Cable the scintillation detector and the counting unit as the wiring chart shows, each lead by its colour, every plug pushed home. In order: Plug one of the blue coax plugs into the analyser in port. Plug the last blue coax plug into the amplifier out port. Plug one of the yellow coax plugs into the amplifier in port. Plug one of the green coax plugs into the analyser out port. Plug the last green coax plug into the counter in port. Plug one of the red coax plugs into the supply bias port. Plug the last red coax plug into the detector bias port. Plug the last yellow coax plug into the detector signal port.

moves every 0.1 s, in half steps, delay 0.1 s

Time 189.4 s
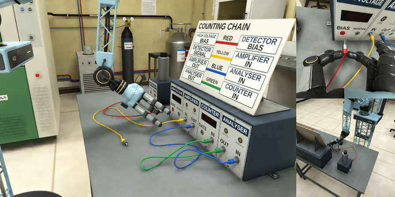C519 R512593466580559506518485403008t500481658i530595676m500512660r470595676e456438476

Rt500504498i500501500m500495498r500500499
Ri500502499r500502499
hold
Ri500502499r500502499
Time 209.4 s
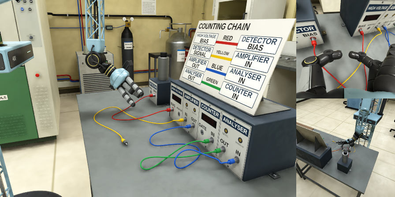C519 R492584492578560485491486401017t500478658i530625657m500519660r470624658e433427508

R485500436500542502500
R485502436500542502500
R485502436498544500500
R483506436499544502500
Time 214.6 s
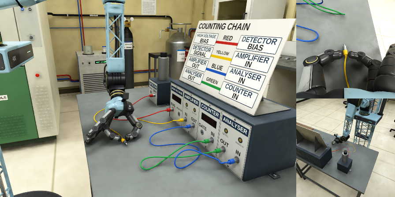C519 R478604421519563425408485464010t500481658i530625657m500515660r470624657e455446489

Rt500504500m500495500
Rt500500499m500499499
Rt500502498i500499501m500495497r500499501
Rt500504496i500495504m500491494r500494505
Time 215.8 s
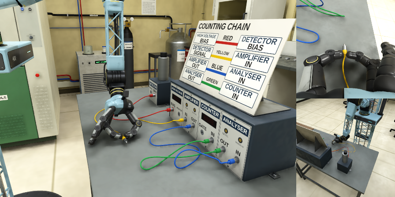C519 R478600421519563425408485464006t500482658i530606670m500512660r470608670e453441488

R500464498i500491504r500492504
R500474498
R500486500i500495502r500496502
R500494500m500488494r500495502
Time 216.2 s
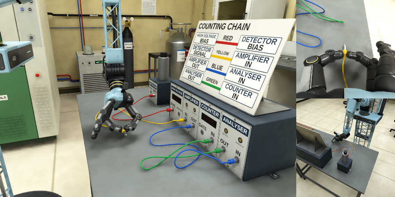C519 R478594421519563425408485464006t500482658i530596675m500512660r470599674e451436487

hold
hold
hold
R495486512
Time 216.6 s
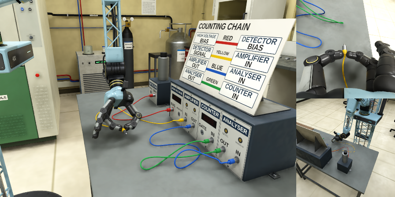C519 R478593421519563425408485464006t500482658i530594676m500511660r470595676e451435487

R488472528500498500500
R479462550500494500500
R475462570500488500500
R475464584500480500500
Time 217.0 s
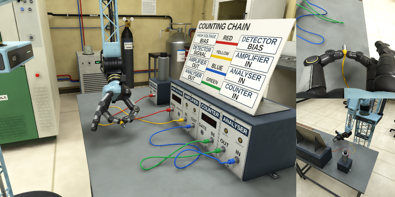C519 R476587428521563426409485461006t500482658i530594676m500511660r470594676e447430488

R479470593498472499500
R482476590498466499500
R486484588498464500500
R491488584500462500500
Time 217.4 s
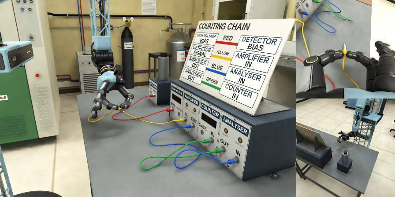C519 R472581449539562432421485441006t500482658i530594676m500511660r470594676e435423501

R496492585500462500500
R496496585500462498500
R498498587500462498500
R502502586500462498500
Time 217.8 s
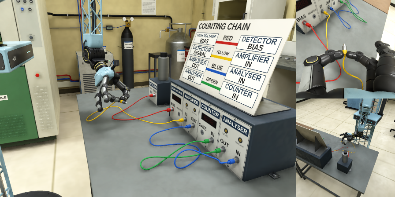C519 R471580465554562443437485424006t500482658i530594676m500511660r470594676e429422507

R504502585500462498500
R506506585500462498500
R508508585500462500500
R512510584500462500500
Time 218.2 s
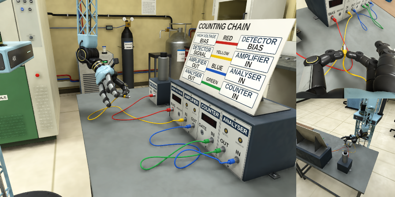C519 R473581483568561459459485410006t500482658i530594676m500511660r470594676e424423514

R514512583501462498500
R515514583501462498500
R519516582501462498500
R521520581502462500500
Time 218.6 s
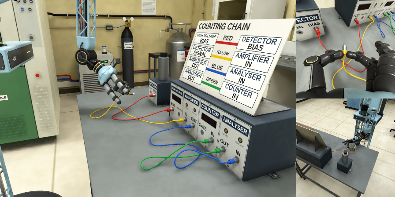C519 R476583501576560478484485403006t500482658i530594676m500511660r470594676e422425519

R525522580502462500500e506524515
R532524585502464500500
R537528588502468500500
R541528579502476500500
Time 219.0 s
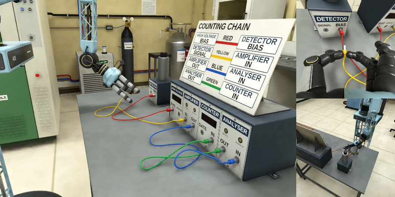C519 R483589521580560500511485402006t500482658i530594676m500511660r470594676e423432523

R544524566500484500500
R540516546500492500500
R532510531
R520506516
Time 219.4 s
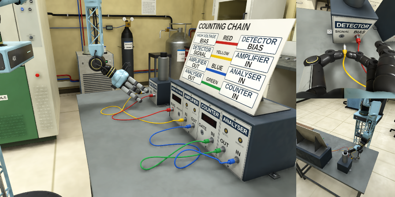C519 R490592531580560505518485403006t500482658i530594676m500511660r470594676e425435524

R512502505
hold
hold
hold
